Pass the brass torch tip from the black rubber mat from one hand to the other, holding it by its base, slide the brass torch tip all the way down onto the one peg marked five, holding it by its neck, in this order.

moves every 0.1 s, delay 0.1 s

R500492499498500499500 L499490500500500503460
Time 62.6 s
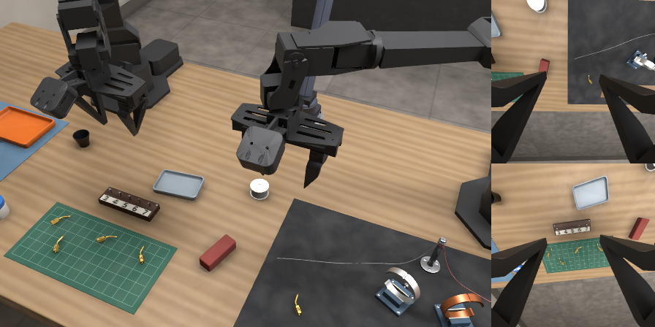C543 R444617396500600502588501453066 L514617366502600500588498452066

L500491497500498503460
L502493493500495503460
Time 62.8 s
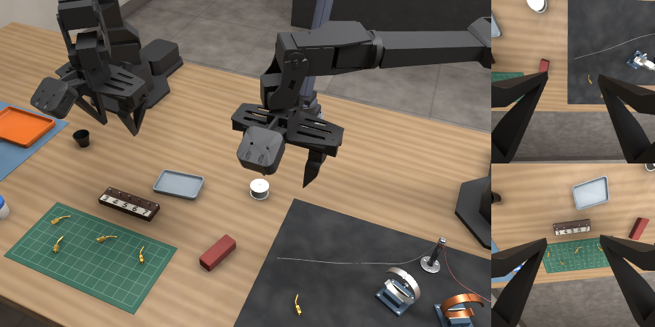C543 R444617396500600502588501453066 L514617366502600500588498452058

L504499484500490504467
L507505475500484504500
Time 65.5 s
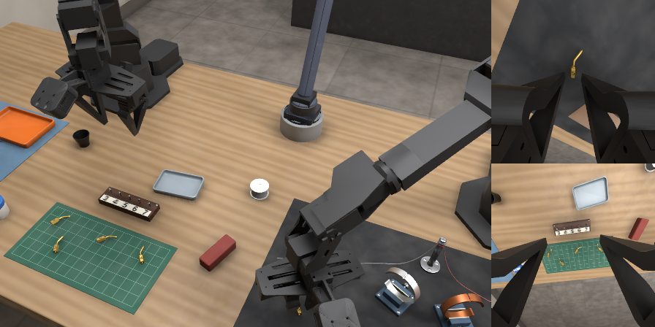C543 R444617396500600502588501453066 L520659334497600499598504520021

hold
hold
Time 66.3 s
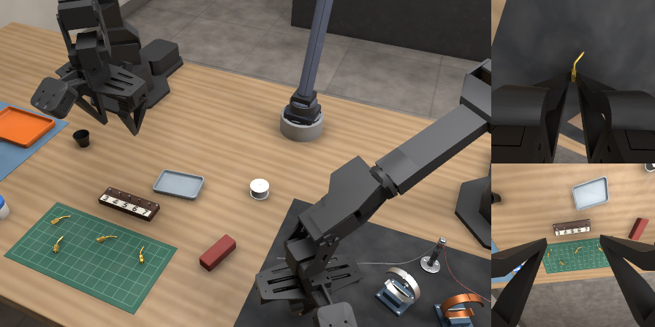C543 R444617396500600502588501453066 L520662334497600499598503520008

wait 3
R504491498495501499461 L493485499498500503500
R508490497493503499500 L491475499498500504500
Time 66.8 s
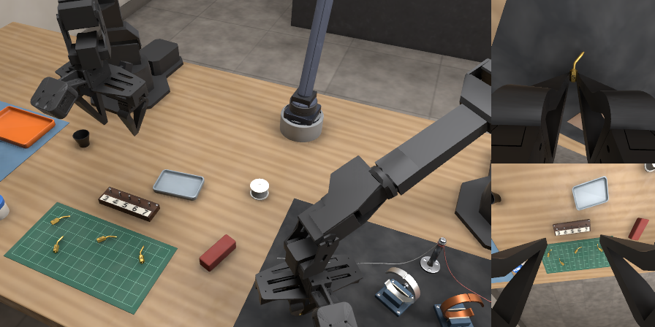C543 R444617396500600502588501453066 L520662334497600499598503520008

R516489494488507498500 L489465499500499505500
R524488492484509498500 L485456501503498507500
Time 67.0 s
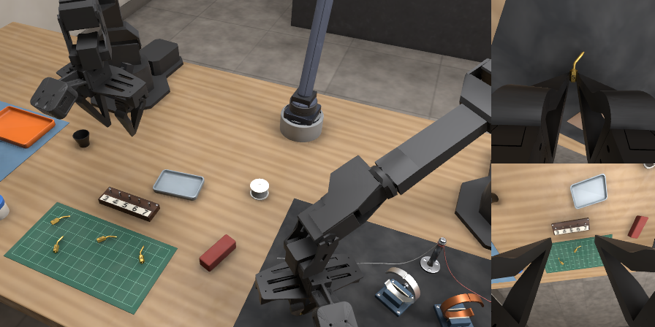C543 R445617395500600500587500451049 L521661334498600499598502520008

R530487490480511497500 L479456507508495509500
R533487488478512497500 L474460514514493509500
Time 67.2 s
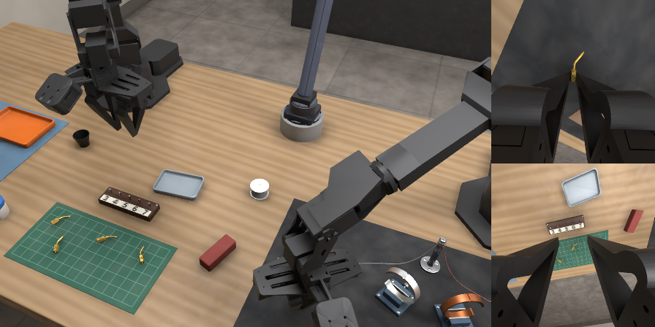C543 R450617393500600490583494445027 L518656336496600503597503522008

R534487488477513497500 L470462519517492510500
R534488487477513497500 L466463523520491511500
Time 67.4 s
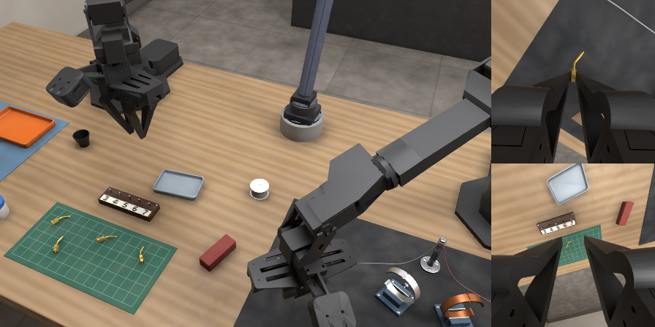C543 R454617391500598483580489441027 L516653338493599509597504525008

R535491487477513497500 L465466527521491510500
R535494486478513497500 L463466529522491511500
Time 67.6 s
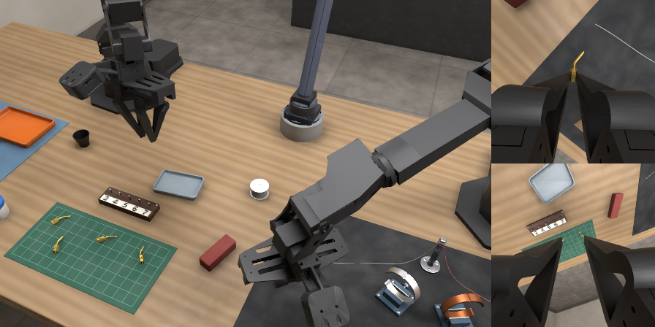C543 R459617389499596472574482436027 L511648342488597520595505530008

R535495485478512497500 L462466531522492511500
R535493485478512498500 L462466532522492511500
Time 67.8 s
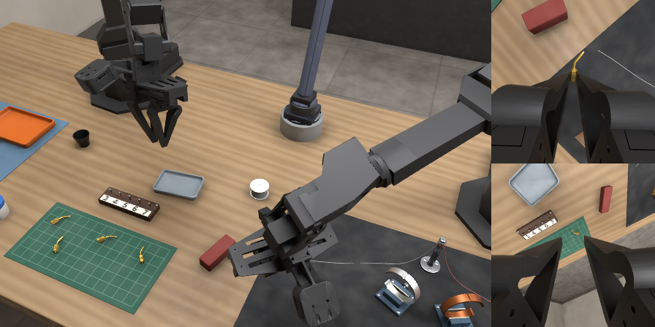C543 R465618387497591459567472432027 L505644348481592533593506537008

R536490484477512497500 L463467534522492511500
R538489483477512497500 L464467535521492511500
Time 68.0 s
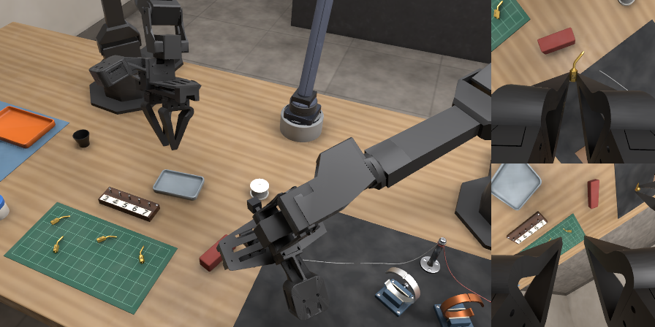C543 R469617385496588452563465430027 L501641352477588541591505540008

R537490483477512497500 L464467537521492511500
R535494482479511498500 L464467538521492511500
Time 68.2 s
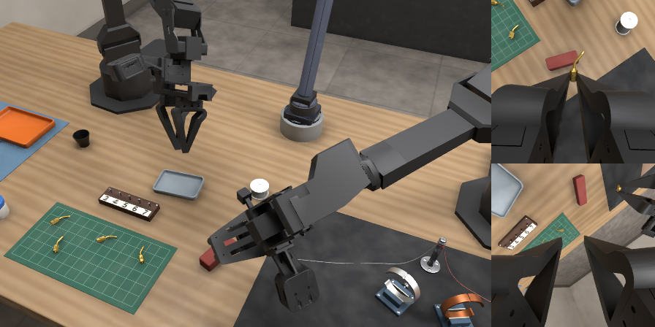C543 R476617382492580441555454430027 L495637358470580551588504546008

R529496481482508498500 L464467535521492511500
R522497480485506499500 L467469531520492511500
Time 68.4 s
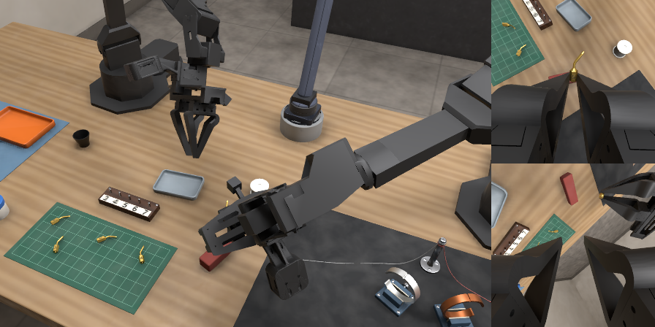C543 R479618380489576436551449431027 L491634362465574557587502550008

R512496481489504499500 L473473523516494510500
R504495483 L479477516512495508500
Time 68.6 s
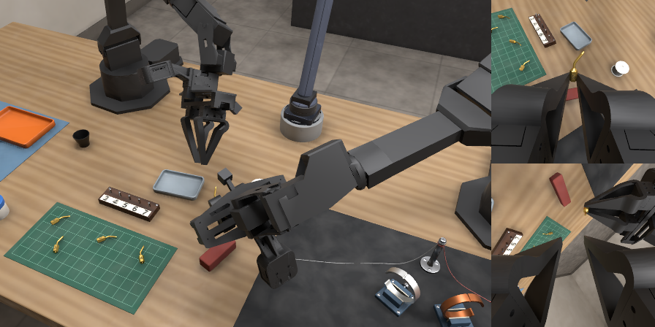C543 R482620378487572432549445432027 L487631367460566563584500554008

R501492487 L486481510
hold
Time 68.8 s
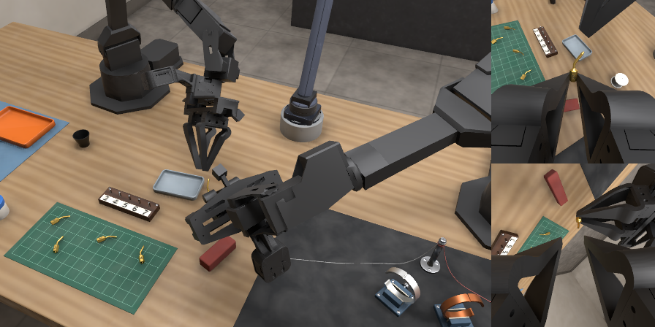C543 R483621376485570430548443433027 L484630369456561566583499556008

R500489493497501498500
hold
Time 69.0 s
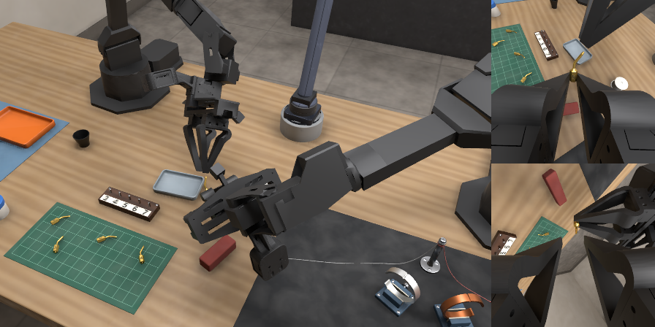C543 R483621375486570430549443434027 L484629369456560567583499556008

hold
R500489495497498497493 L496487502
R500490494496496496500 L497486501
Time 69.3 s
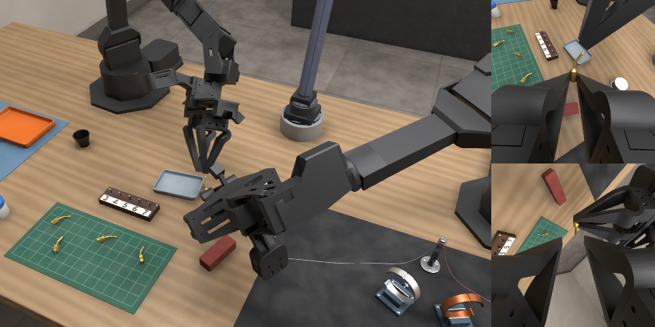C543 R483621375485570430548443433027 L483629369455560567583499556008

R499498490496494495500
R497505487497494496500
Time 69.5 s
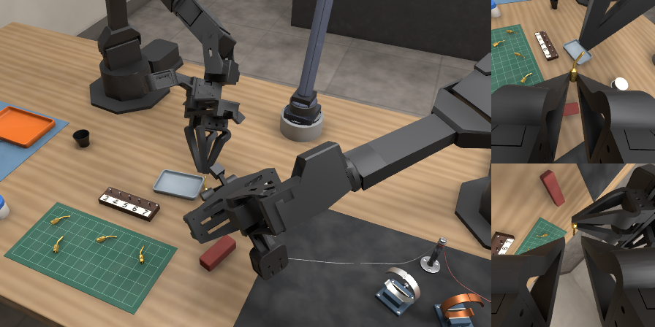C543 R483621375488569429549442435020 L483629369455560567583499556008

R497500485496496496500
R499496486
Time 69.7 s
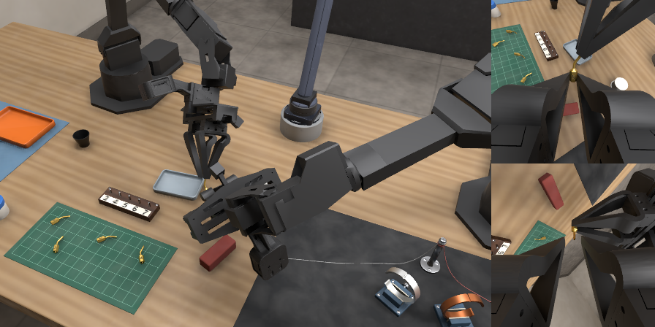C543 R483623373491569428549440437020 L484629369456560567583499556008

R500494490497499498500
R501492493
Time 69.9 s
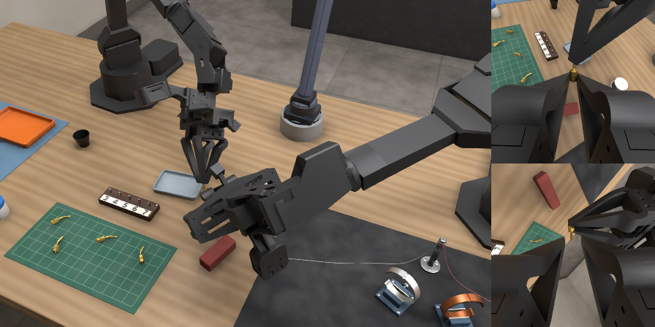C543 R483624371494568427549439438020 L484629369456560567583499556008

hold
R500489494497500498480
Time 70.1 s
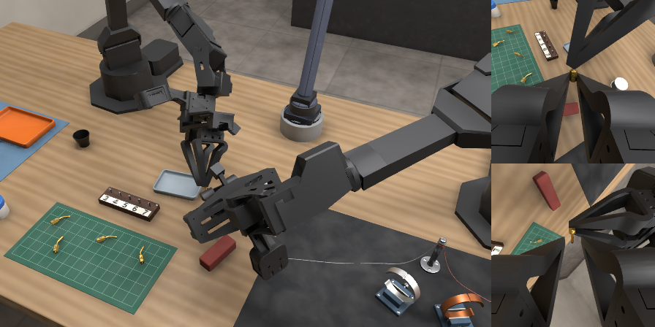C543 R483624371494568427550439438020 L484629369456560567583499556008

hold
R500489495
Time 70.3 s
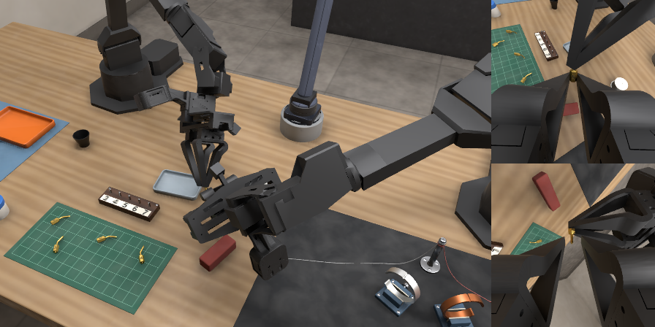C543 R483624371494568427549439438018 L484629369456560567583499556008

R500489495498500499500
hold
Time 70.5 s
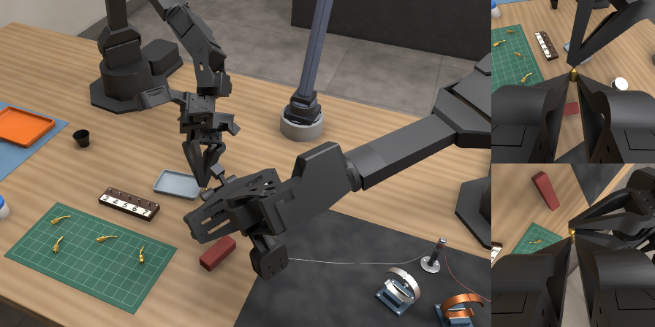C543 R483625371494568427549439438003 L484629369455560567582499557008

hold
L497486502500500503518
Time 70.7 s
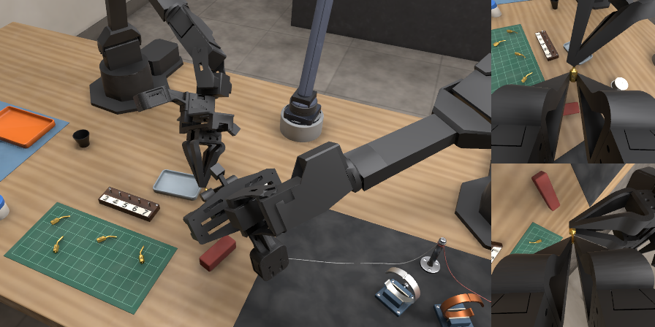C543 R483625371494568427550439438002 L484629369455560567582499557008

hold
hold
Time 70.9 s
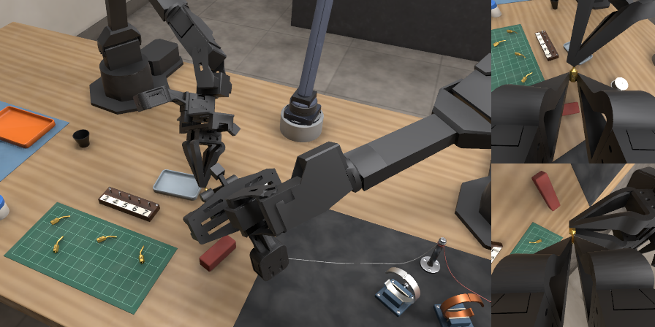C543 R483625371494569427550439438002 L484629369455560567582499557014

hold
R500488496 L497485501
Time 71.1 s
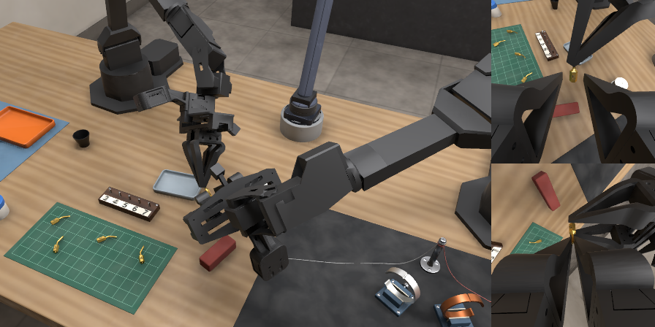C543 R483625371494569427550439438002 L484629369455560567582499557026

R497485499 L500479497499500504500
R492481503498501499500 L504472491
R483481508501501501500 L511467483
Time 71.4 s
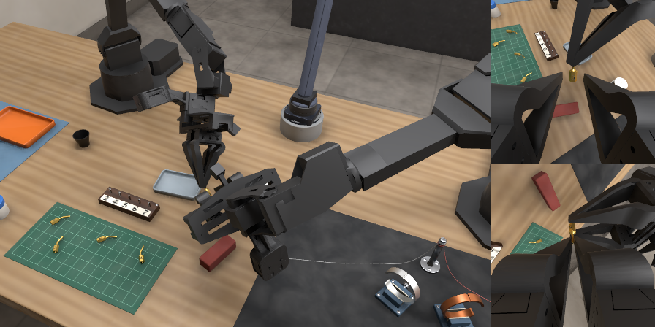C543 R483625371494569428550439438002 L484629369456560567583498556026

R473482514504501504500 L519462474
R462489518508500507500 L528458468
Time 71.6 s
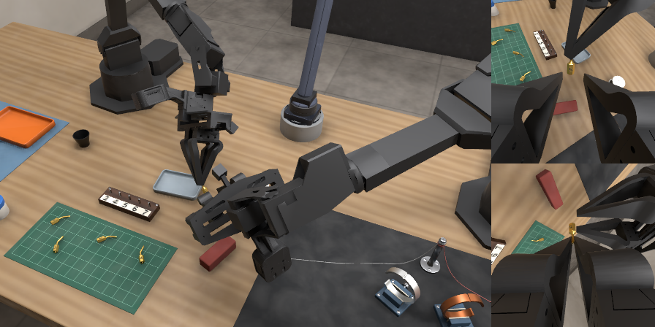C543 R481624372493570429551441437002 L485628368457560568583497556026

R454498522512501509500 L536461468
R447506524514501511500 L542465471
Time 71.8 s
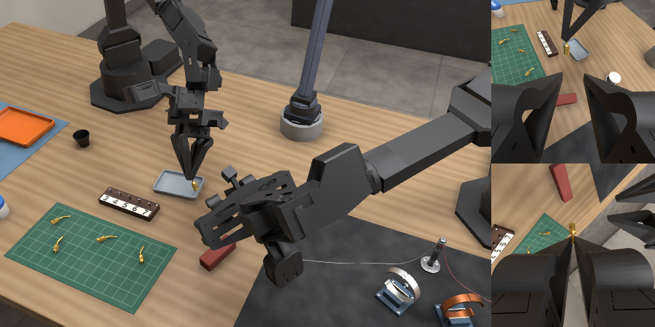C543 R474625376488575435555450433002 L491623361456559567583498556026

R443510525516501512500 L543468476
R443512526516501513500 L537472482
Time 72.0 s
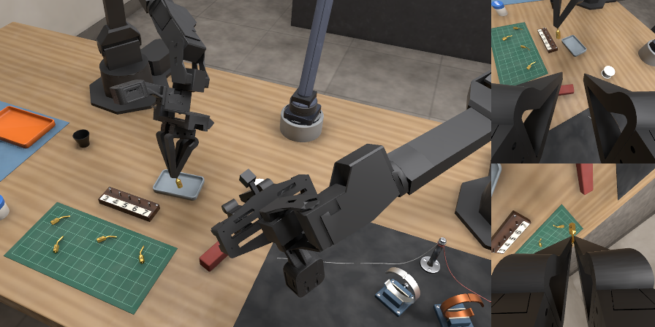C543 R468628379484579440557458430002 L496622358455559567583499556026

R444513526516501513500 L528476487
R448516525516501513500 L517479493
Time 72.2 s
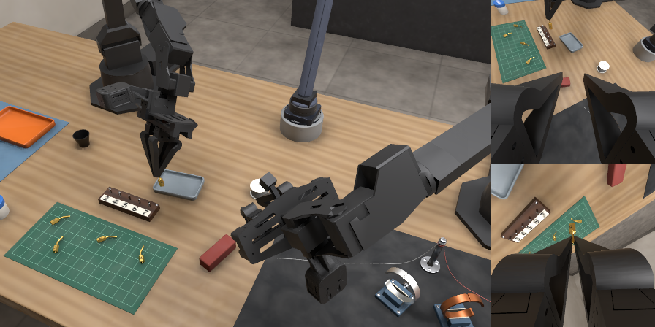C543 R459632383477583449560470426002 L502620355455559567582499557026

R453520523515501512500
R463522517511501509500
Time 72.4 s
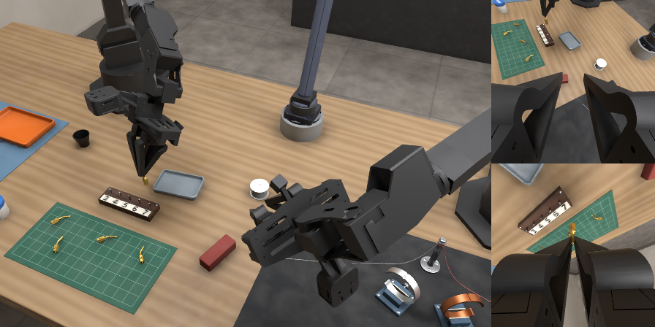C543 R451636387471585457562483423002 L504619354455559567582498557026

R473522510507501506500
R484519504
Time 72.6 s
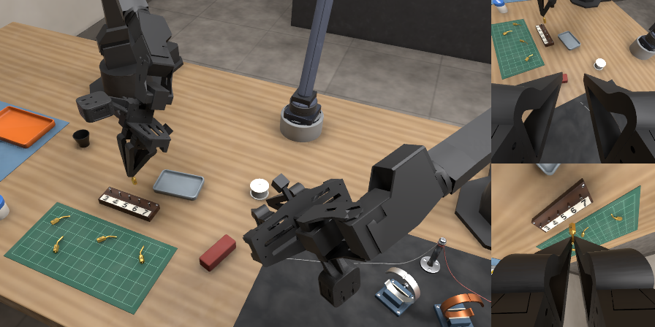C543 R445640390466587463562490422002 L504619354455559567582498557026

R491515500
R496507499500500501500
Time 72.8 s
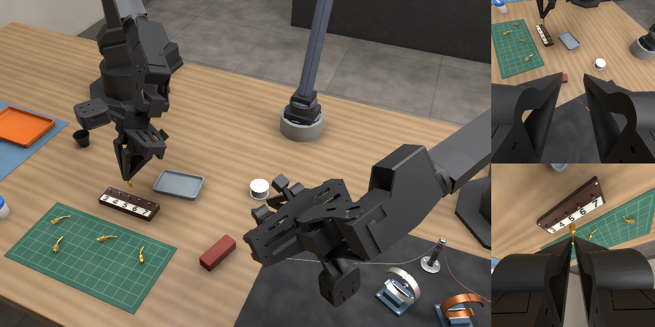C543 R443643391465587465562494422002 L504619354455559567582498557026

hold
R498499498
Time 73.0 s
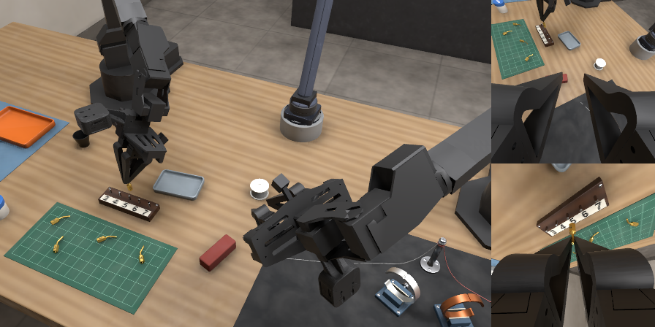C543 R443645391464587465562494422002 L504619354455559567582498557026

hold
R498498498499500500500
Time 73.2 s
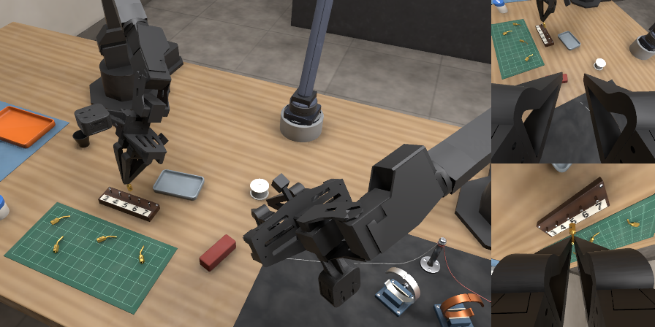C543 R443645391464587466562495422002 L504619354455559567582498557026

R498499499499498502500
R498501500500495504500
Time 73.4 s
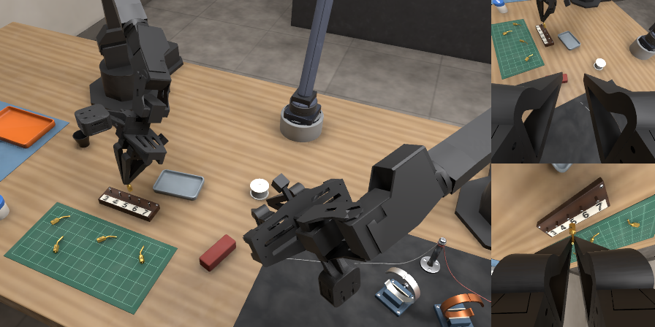C543 R443646391464587466562495422002 L504619354455559567582498557026

R497503501500494505500
R498504501500494505500
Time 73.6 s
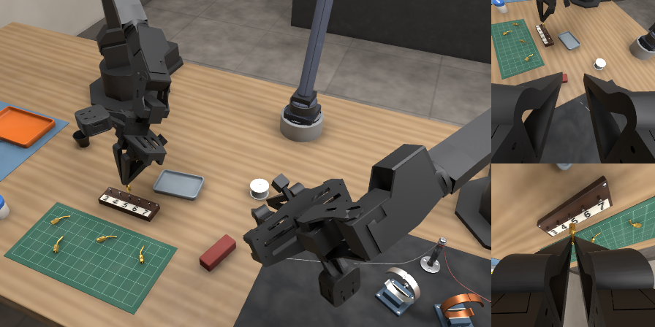C543 R442646391463586465564496423002 L504619354455559567582498557026

R500504501
R501503500
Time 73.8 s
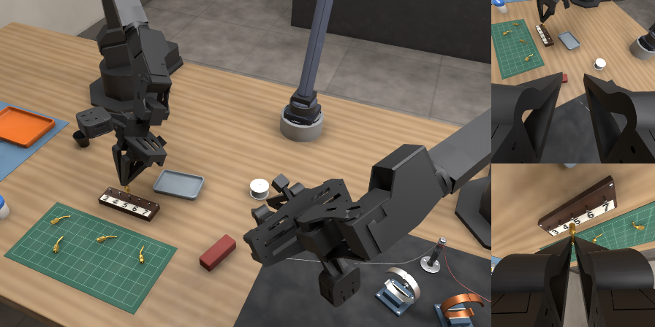C543 R441647392462585465566498425002 L504619354455559567582498557026

hold
hold
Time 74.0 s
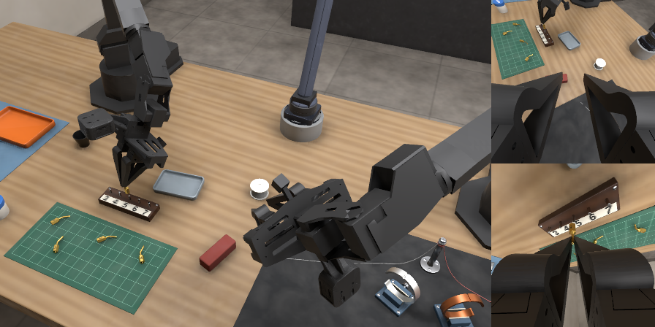C543 R441648392461585465567499426002 L504619354455559567582498557026

R502498499
hold
hold
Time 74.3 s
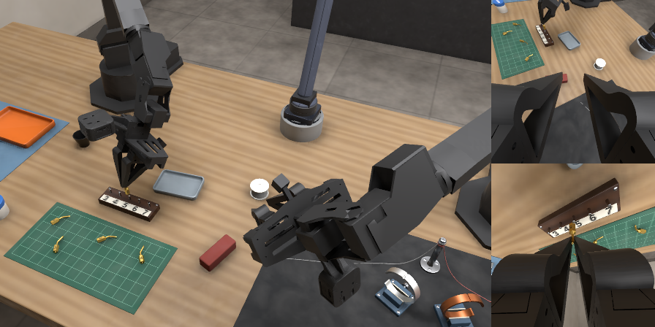C543 R441648392461585464567499426002 L504619354455559567582498557026

R503495497
R505492495498499500500
hold
R507492493497499499500
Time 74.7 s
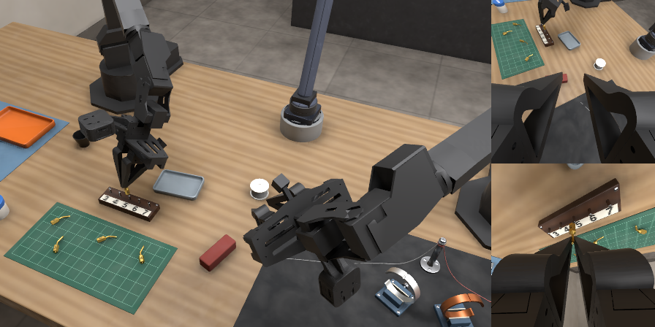C543 R441649392461585465567500426002 L504619354455559567582498557026

hold
hold
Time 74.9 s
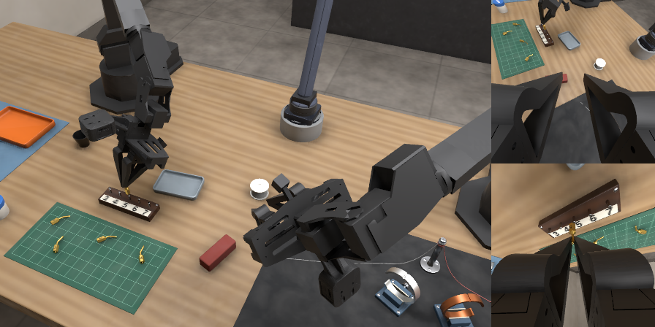C543 R441648392461585465567500426002 L504619354455559567582498557026

hold
R505492494
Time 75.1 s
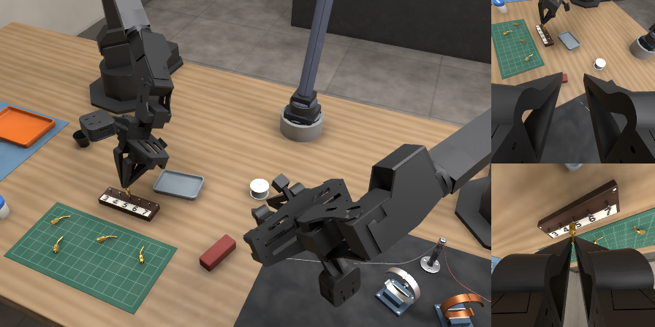C543 R442649392461585464567500426002 L504619354455559567582498557026

hold
R503493494497500499500
R501494494
R500497496498500499500
R499500499499501500500
R498503501
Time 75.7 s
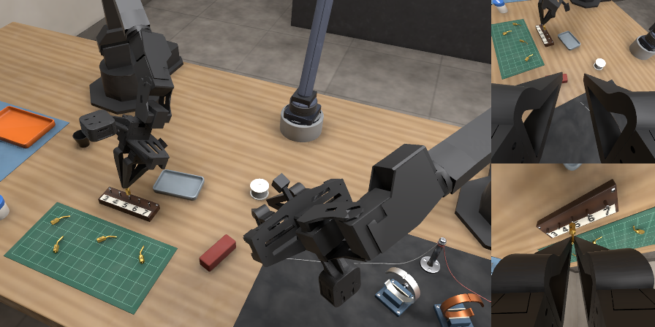C543 R442649391462585464567499426002 L504619354455559567582498557026

R498504501
R499504500
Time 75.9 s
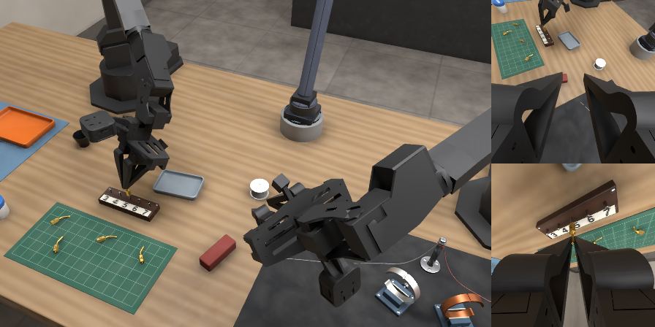C543 R442649392461585465567499425002 L504619354455559567582498557026

R501505499
R501507500
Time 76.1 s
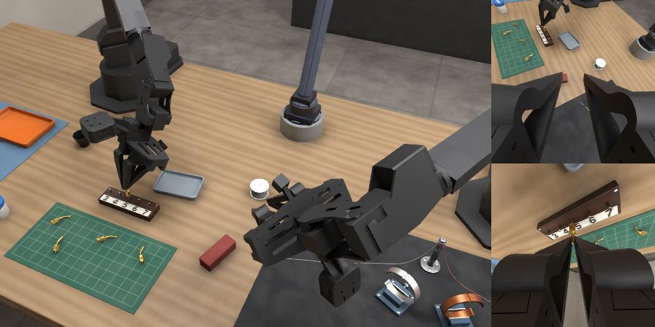C543 R441650392461585464567499425002 L504619354455559567582498557026

R501506500500499500500
R501504500
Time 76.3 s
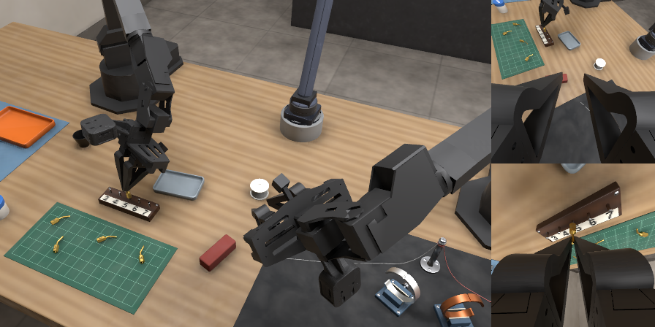C543 R442651392461585464566499425002 L504619354455559567582498557026

R501503500
hold
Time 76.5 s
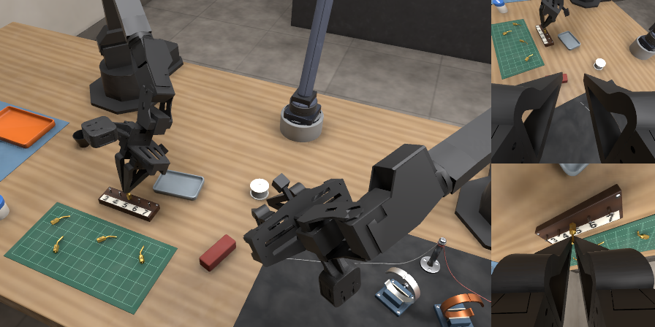C543 R442652392461585464567499426002 L504619354455559567582498557026

R500500500
hold
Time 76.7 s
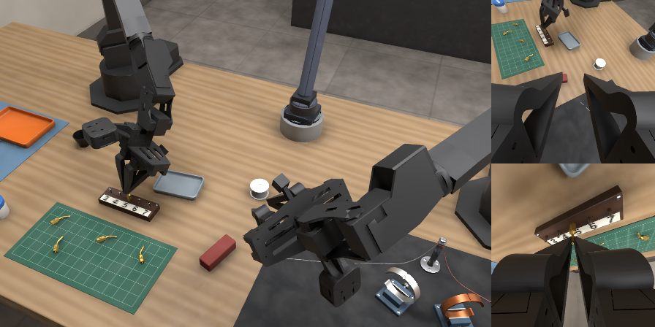C543 R442653391461585464567499426002 L504619354455559567582498557026

hold
R500500500499500500517
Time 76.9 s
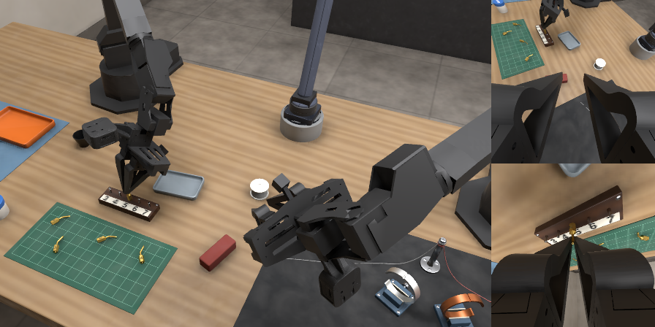C543 R442653391461585464567499426002 L504619354455559567582498557026

hold
hold
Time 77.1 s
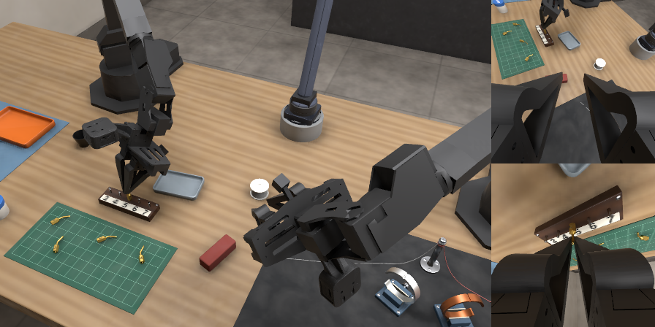C543 R442653392461585464567500426011 L504619354455559567582498557026

hold
hold
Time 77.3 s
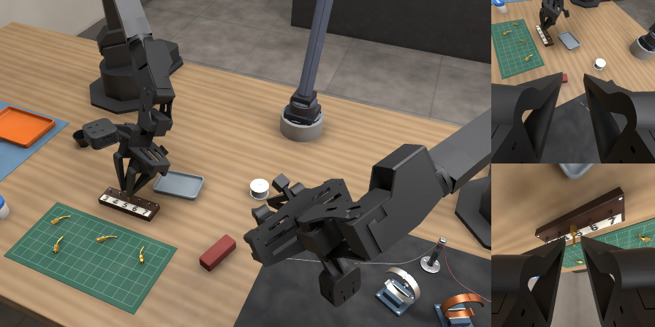C543 R442653392461585464567500426019 L504619354455559567582498557026

hold
R503492498498500499500
R508483497497499499500
R512471498496499498500
R515457499
